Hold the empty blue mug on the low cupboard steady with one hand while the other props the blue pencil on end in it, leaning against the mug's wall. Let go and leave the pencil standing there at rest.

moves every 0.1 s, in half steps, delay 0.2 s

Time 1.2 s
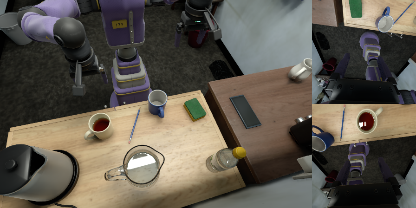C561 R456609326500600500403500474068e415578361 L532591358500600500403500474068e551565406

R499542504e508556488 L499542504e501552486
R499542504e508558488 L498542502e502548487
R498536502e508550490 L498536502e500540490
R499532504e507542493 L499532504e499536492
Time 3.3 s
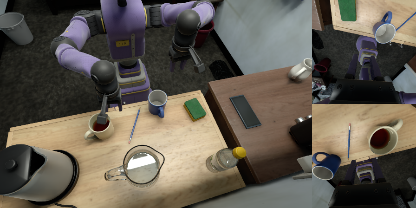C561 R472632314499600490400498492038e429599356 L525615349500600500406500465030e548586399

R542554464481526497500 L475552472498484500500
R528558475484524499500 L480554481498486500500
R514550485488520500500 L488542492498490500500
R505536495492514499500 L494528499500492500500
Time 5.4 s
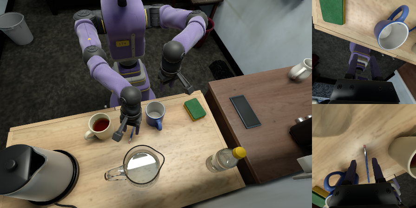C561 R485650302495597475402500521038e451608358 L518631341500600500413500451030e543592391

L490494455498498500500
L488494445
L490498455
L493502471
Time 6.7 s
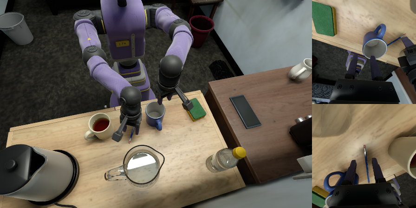C561 R485650302495597475402500521038e451608358 L516631326500600500413500450030e527595381

R494548501500486500500 L499550508
R494544503500490500500 L501546506
R494534503 L499538506e499516492
R495520505 L499522506
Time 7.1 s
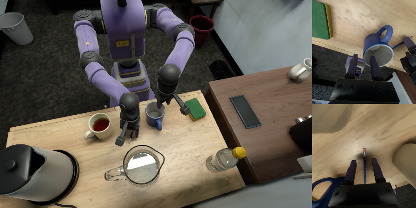C561 R484662301497597474401500510038e447614356 L516643327500600500414500450030e532600381

R497508507 L499508506500500500500
L499502504
hold
hold
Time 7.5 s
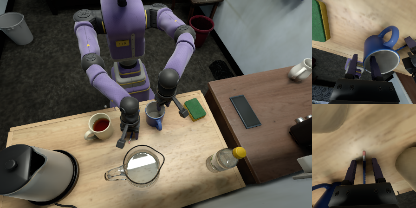C561 R484664301497596474400500510037e448616356 L516646327500600500413500450030e533600381

hold
R495502507500500500462 L499498504500500500470
hold
hold
hold
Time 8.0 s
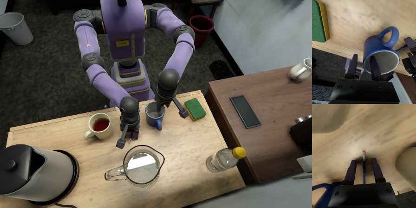C561 R484664301497597474400500510037e448616356 L516646327500600500413500450029e532601381

R495502507 L499500506
hold
hold
hold
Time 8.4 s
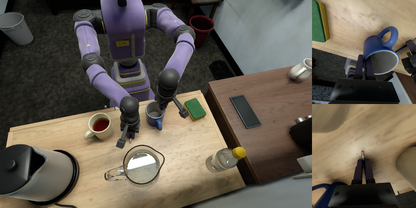C561 R484664301497597474400500510007e448616356 L516646327499600500414499450006e533601381

R495494507
R495478507
R497462507
R497458507
R497468507
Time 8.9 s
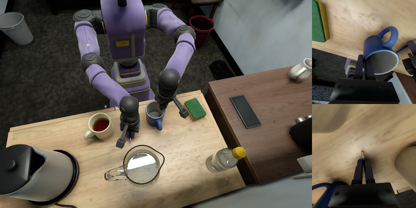C561 R484662301497597474400500510007e447615356 L516646327499600500413499450006e533601381

R495484507
hold
hold
hold
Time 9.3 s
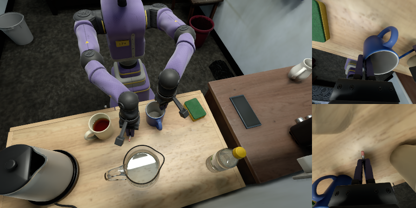C561 R484656301497597474400500510007e448612356 L516646327499600500414499450006e533601381

hold
R494484503495500495500
R491468495488498490500
R488448488479496485500
R487432484474496480500
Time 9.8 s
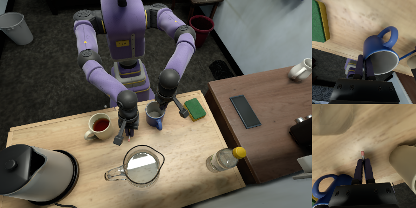C561 R484654300500596471400503509007e446611356 L516646327499600500413499450006e533601381

R489426484471496477500
R493430485471496477500e453478500
R498432488472494479500
R500434490470494479500
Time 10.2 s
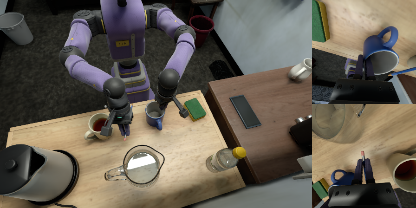C561 R481639296515587453402519504007e433607354 L516646327499600500414499450006e533601381

R503436493469496477500
R506440497471496477500
R506444501471494477500
R509448503469494477500
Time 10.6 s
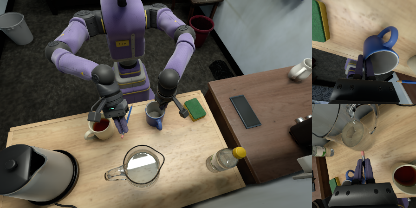C561 R482623293532568434407537493007e421603356 L516646327499600500414499450006e533601381

R511452506470494479500
R514456510470496479500
R514462512469496477500
R515468516469494477500
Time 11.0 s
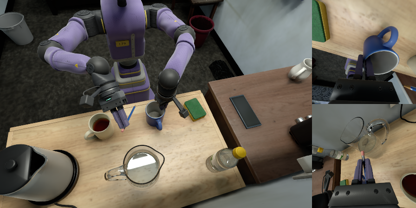C561 R484614294543548424414547481007e416604357 L516646327499600500414499450006e533601381

R515472518471494477500
R516478522472494479500
R514484524470494479500e494536499
R515490526469494477500e500544498
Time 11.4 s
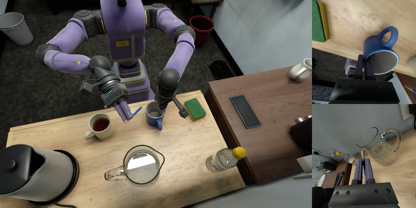C561 R488607296552522418424556466007e412608357 L516646327499600500414499450006e533601381

R513500528469496477500e502556500
R510510531470496479500
R510526535474496482500
R512544534481496485500
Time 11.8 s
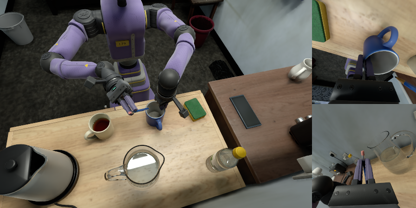C561 R491606302557493418435558451007e411618357 L516646327499600500414499450006e533601381

R515556530488498490500
R518560523
R518558519e518540509
R516552520e516528507
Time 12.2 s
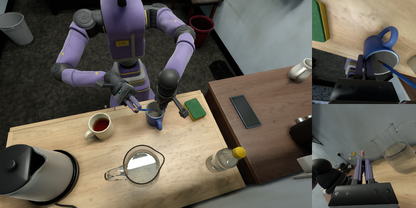C561 R493616308557478421442557442007e412633359 L516646327499600500414499450006e533601381

R515548518
R513542516
R511536514
R508528511
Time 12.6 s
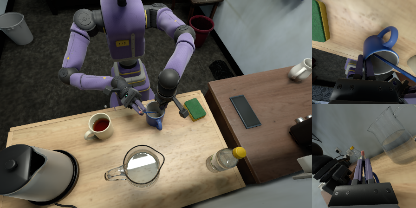C561 R497629312557478421442557442007e416642362 L516646327499600500414499450006e533600381

R505516507
R503508506
hold
L499500504
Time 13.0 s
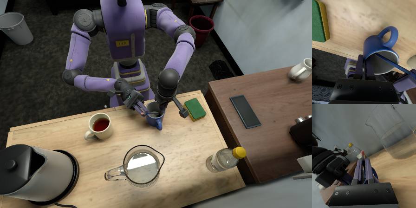C561 R499633313557478421442558442007e417645364 L516646327499600500414499450006e533601381

hold
hold
R503502504500498502529
hold
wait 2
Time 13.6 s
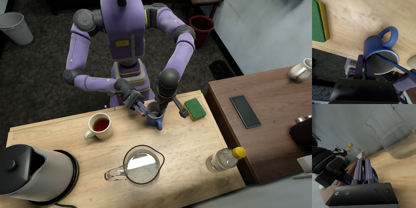C561 R499633313557477421442557442007e417645364 L516646327499600500414499450006e533601381

hold
hold
R495498507
R489500516
